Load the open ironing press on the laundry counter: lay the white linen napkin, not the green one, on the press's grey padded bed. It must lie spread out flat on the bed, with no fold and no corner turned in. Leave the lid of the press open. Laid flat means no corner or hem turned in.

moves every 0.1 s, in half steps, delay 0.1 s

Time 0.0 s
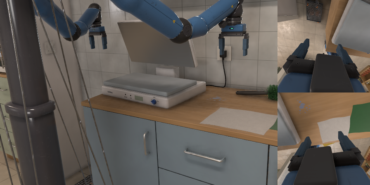C516 R601557579500600500579500439094e536522538 L434555708500600500579500439094e411522635

hold
L501506496503504497500
R498502499501500498500 L503514490503510493494
R498504499504498498500 L505528481503518487500
R497508497505498497497 L504536475507524482489
R497508497505500497500 L505542471508526481500
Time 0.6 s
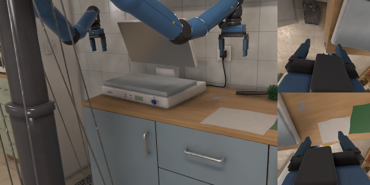C516 R601558579501600502580500440091e535524537 L435561704509600503571495429083e408529630

R498508499505500497500 L507544469506528479496
R498510499507498495500 L509544469508530478500
R497512497507498495496 L513542467508528478496
R497514497508498496500 L523540459506528479500
R498514499509496495500 L540538447506528479500
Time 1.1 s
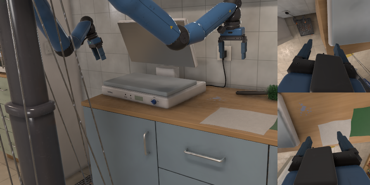C516 R600561578505600508581501441087e532529534 L438572695530595504547489413075e402541619

R498514499509496495500 L558532437508526481500
R497516497509498495496 L573522431507520485500
R497516497509498495500 L583512428504516488500
R497514497509498495497 L585508429503514490497
R497516497509498495500 L586508431502512491497
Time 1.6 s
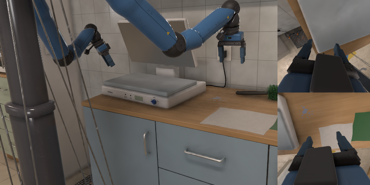C516 R599566578510598517582502443080e528535530 L458578676543590502529489405075e404550604

R497514500508498493500 L586508431502512491500
R496514499508498493500 L585506432502512491500
R497514497511496493496 L583506431503512490500
R497516497509496495500 L585506429503510490500
R497514497509498495500 L585506429502510491500
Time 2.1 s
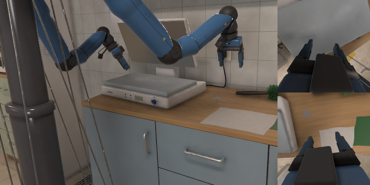C516 R598570578516595527584501446076e524541526 L484580655551586499516490402072e409553594

R497514497509498495500 L585506429502512491500
R496516499509498495496 L585506432503512490500
R497514500511498493500 L585506432503512490500
R496514499509498495500 L583506431502512491497
R497514497508498493500 L585506429502512491500
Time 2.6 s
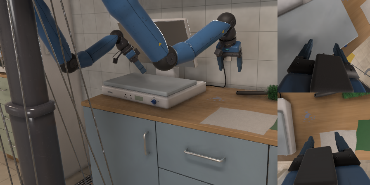C516 R598574577520592535585502447072e519545522 L505582638557582496505491401072e415554588

R497514497509496495495 L586506431503512490500
R497514497509496495500 L585506432503512490500
R497514497509498495500 L583506431503512490500
R496514499509498495500 L583506431505512491500
R496516499511498493496 L583506431503512493500
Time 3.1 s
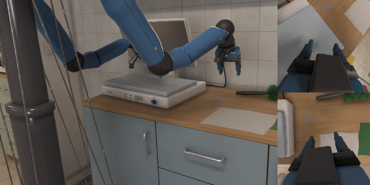C516 R597578577523587543586502450067e514549518 L529584619563577491493494400069e423551584

R497516497511498493500 L585504429502510491500
R497516497508498493500 L582504427502510491500
R497516497508498493500 L575506422502510491500
R497516497509498495495 L568506416503510493500
R496514499509496495500 L555506409502508494500
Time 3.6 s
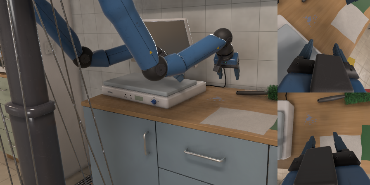C516 R596583576528582551587501451058e509552514 L550586597567573487483497401069e435547580

R496514499509496495500 L546504404502506494500
R497514497509498495500 L539506400501504496500
R497514497507498495500 L534506397
R496514499505498497500 L533506395501504498500
R498516499505500497500 L531506397503504497500
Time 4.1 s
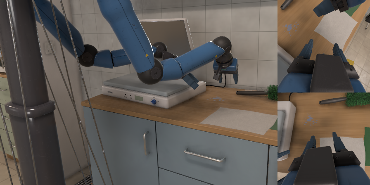C516 R595587576530577557589500454058e505554512 L561588569569571485479499402069e441544570

R498518499 L532506400
R498516499 L531508404500502497500
R500510500 L530506424
R499508502 L530508450500502500500
R499506502 L523506472
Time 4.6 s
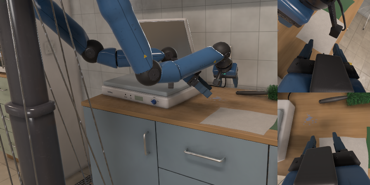C516 R595590576531575558589500454058e504555511 L570590547570570484477500403069e450537561

hold
hold
hold
hold
hold
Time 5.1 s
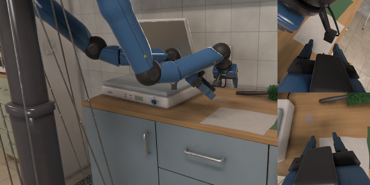C516 R595591576531575558589500454058e504555511 L571591546570570484477500403069e451535560

hold
R500510500e500510500 L500510500e499512502
R500526500e500526500 L500526500e500528500
R500540500e500538500 L500540500e500540500
R500550500e500542500 L500548500e500542500
R500550500e500542500 L500550500e500540500
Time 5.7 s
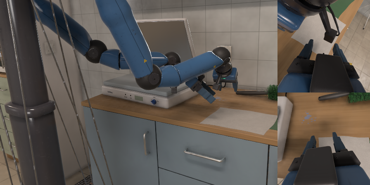C516 R595598576530576558589500454058e504562511 L571598546570570484477500403069e451543560

R500546500e500542500 L500546500e500540500
R500540500e500540500 L500540500e500542500
R498536499e500542500 L500538500e499542502
R498528499e500542500 L500528500e497544500
R500516500e502526501 L500514500e497532500
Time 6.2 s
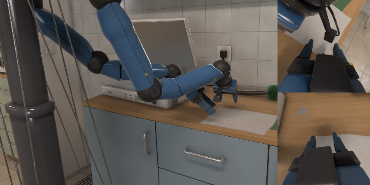C516 R595610576530576558589500454058e504574511 L571610546570570484477500403069e451554560

hold
hold
L498500499
hold
hold
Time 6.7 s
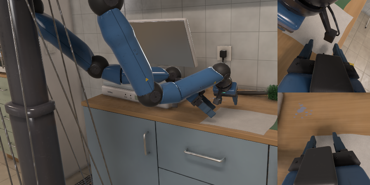C516 R595611576531575558589500454058e504575511 L571611546570570484477500403069e451556560

R497512500500498500500 L498514499
R496528499 L497530497500500497500
R496532499 L495532496
R496526499 L496526499
R498518499 L498516499
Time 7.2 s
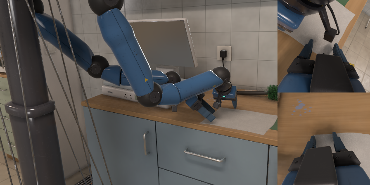C516 R594616576530575558589500454058e503575511 L570616545571569483477500403069e452555560

R498512499 L500510500
R498508499500500500497 L499510502502500501497
R500508500499500502496 L499510502500500503500
R500508500499500502508
L500510500502500501496
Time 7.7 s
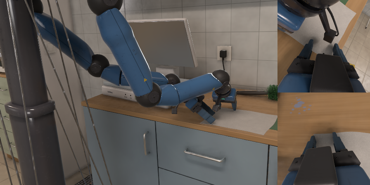C516 R594617576530575559589500454057e503575511 L570617545571568483477500403066e452554560

hold
L497510500500500503503
hold
hold
R501510496499500502490 L497512500500500503490
R500512490499500502490 L500512500500500503490
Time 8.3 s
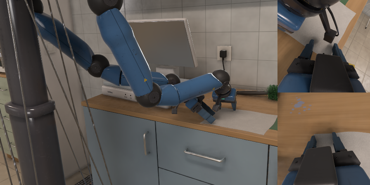C516 R594617576530575559589500455056e503575510 L570617545571568483477500403068e452555560

R500512487499500502490 L500512500500500503490
R500512484 L499512502502500501490
R500512484499500502490 L499512502500500503490
R498512486499500502490 L499512502500500503490
R498512486497500503490 L499512502500500503490
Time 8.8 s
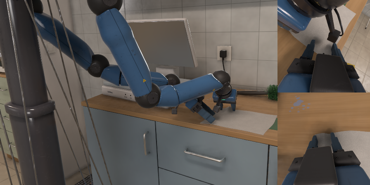C516 R594617573530574559589500455046e502576509 L570617545571568483477500403058e452554560

R498512486 L497512500500500503490
R500512487499500502490 L500512500500500503490
R500512487499500502490 L500512500500500503490
R500512490496500502490 L499512502502500504490
R499512494496500502490 L497512500502500504490
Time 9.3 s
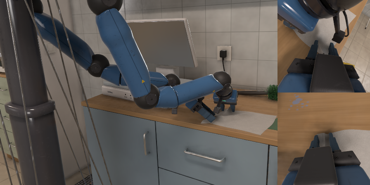C516 R594617570531574559589500455026e501576508 L570617545571568483477500403032e453554560

R500512497499500502490 L497512500500500503490
R500512500499500502490 L499512502500500503490
R500512500497500503490 L499512502500500503490
L498512499500500503490
R501512498499500502492 L498512499500500503494
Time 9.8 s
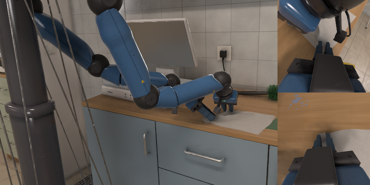C516 R594617570530575559589500455016e501576508 L570617545571568484477500403010e452554560

R500512500499500502492 L498512499500500503495
R500512500499500502492
hold
R502512501499500502495
hold
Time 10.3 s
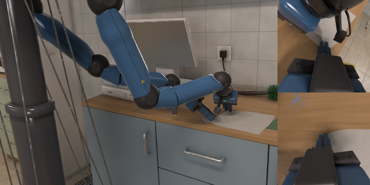C516 R594617569530575559589499455002e501576508 L570617545571568484478500403003e452555560

hold
R496494505 L495494503500502503500
R491472508499502502500 L489472507
R490446515 L486448512499502502500
R485434519501502498500 L479436517
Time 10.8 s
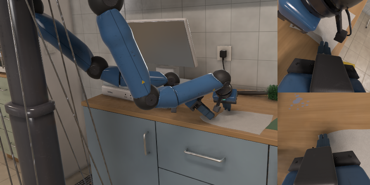C516 R593614570530575558589500454002e500577508 L569613546570569484477500403003e448559561

R481434531 L475438528500504500500
R479442545503504500500 L472446542500506500500
R480452566504506498500 L471456562500506500500
R478462582 L472466580500506500500
R476466591504504498500 L469472590499506502500
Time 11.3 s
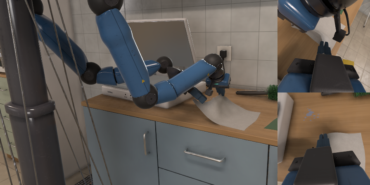C516 R587599582533574559587500451002e500576513 L562598558570569481473501404003e441564567

R475468592504506498500 L467472592499506502500
R473470588504506498500 L466474591499506502500
R473468588505506497500 L467474589500506500500
R470470589505506497500 L466474588500508500500
R467472589503506497500 L463476588
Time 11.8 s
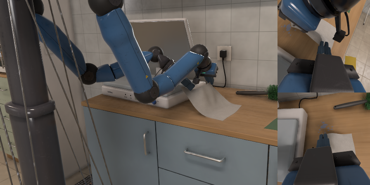C516 R580591606537572559584500446002e501573523 L553591584569569477468501405003e437566578

R460478586503504497500 L456482587499504502500
R449484582 L445490581499504502500
R439492576 L436496574
R431494573 L429500569
R428498571 L428502568
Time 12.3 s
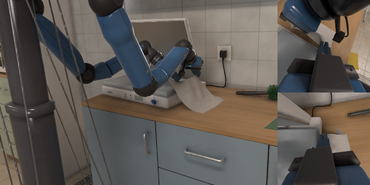C516 R565587630539571558583500445002e498570533 L537587608568569475466500406003e429568586

R428498571 L428502568
R429498569 L428502568
R429500569 L428504568
R431498570 L429502566
R428498571 L428502568
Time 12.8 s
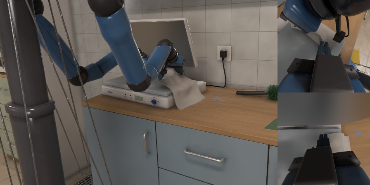C516 R547588647539571558583500445002e492567543 L520588625568569475466500406003e420571592

R428496571 L428502568
R429496569 L429500566
R429496569 L429500566
R429500569 L429502566
R435504566 L434506563
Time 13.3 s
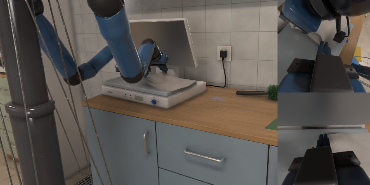C516 R526588667539571558583500444002e486559556 L499588646568569475466500406003e413570598

R443510555 L443514555
R463524537 L461526536
R482536519 L481536518
R499536504 L497540500
R508532493 L506536492
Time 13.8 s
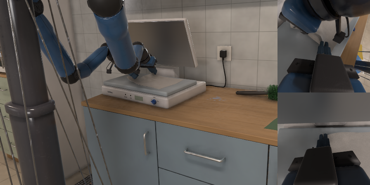C516 R516594676539571558583499445002e483554563 L490594655568569475465500406003e410570601

R508520493 L506522492
R505512497500502500500
R506512499
hold
R504512501499500502509 L501516498497500503510
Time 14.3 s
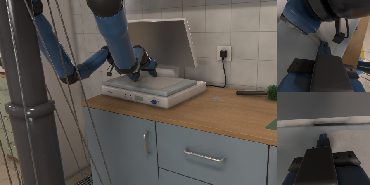C516 R517596675540570559583500444002e483554562 L490596654569568476465501406003e410570601

R501512508 L494516501
R496512515497500500520 L487514500499500504524
R494510521 L483514502
R491510521498500499518 L481514505497500503531
R488510521 L481514505
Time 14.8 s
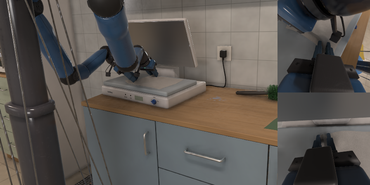C516 R516596678540570559583500444029e482551566 L488596654569568476466501406031e409571600

R489510520499500502511 L482514503500500503516
R492510519 L483514502
R495510522499500502511 L482516501499502504514
R492510522 L480516502
R494510521 L479514501
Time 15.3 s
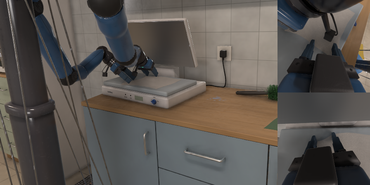C516 R512596684540570559583500444056e481544571 L482596655569568475466501406067e407571600

R497510513 L484508497
R501510506 L488504493
L481502482
R502510501 L470502471
L462502464
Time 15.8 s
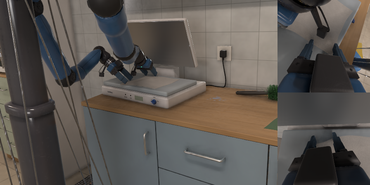C516 R512596686540570559583500444056e481541573 L477596652568569475465500406067e403574596

L457502461
R501502498 L460500463
R501494498 L467500468
R500492500 L479500481
R500494500
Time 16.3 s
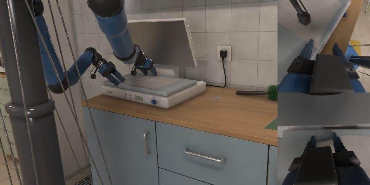C516 R512595686539571559583500444056e481542573 L467596643568569475465500406067e397578586

hold
hold
R493480489 L495486503
R487460474 L487472507
R496450453 L478462511500496500500
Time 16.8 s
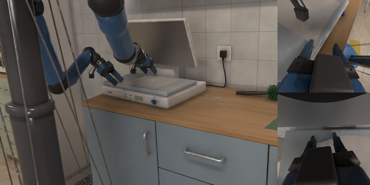C516 R510591683539571559583500444056e480547569 L465593644568569475465500406067e398577588

R511448435 L472458516500490500500
R525450420 L466460524500484497500
R534454412 L462468531500478497500
R541456410 L460474534498476499500
R543458409 L461476536498474499500
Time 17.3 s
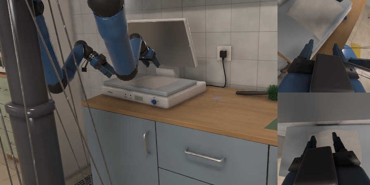C516 R517577662539571559583500445056e482562553 L456583651572568486481500402067e395577589

R544466407 L461478536500474500500
R544476404 L460478534500474500500
R543482401 L458476536501474498500
R543486401 L458476536501474498500
R543490401 L462480531498476499500
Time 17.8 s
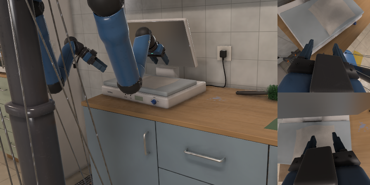C516 R528570636539571559583500445056e485572537 L444577661574567504506500400067e392577590

R543490401 L467480528498478499500
R542490403 L474484523501484498500
R541492407 L482490516501488498500
R534492422 L490494510
R525494443 L496498502
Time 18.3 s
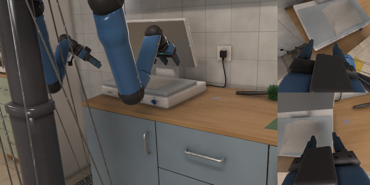C516 R538568611539571559583500445056e486577522 L438573666573566514520500402067e390577590

R515498468
R506500489
hold
hold
hold
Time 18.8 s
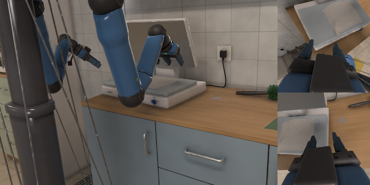C516 R540567607539571559583500444056e486577520 L438573666573567514519500402067e390577590

hold
hold
hold
hold
hold
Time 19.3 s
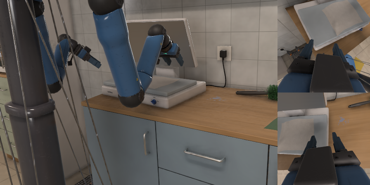C516 R540567607539571559583500444056e486577520 L438573666573567514519500402067e390577590

hold
hold
hold
hold
hold
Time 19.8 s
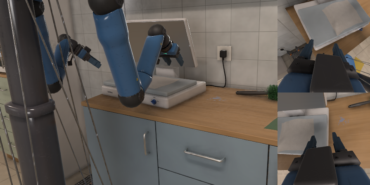C516 R540567607539571559583500444056e486577520 L438573666573567514519500402067e390577590

done
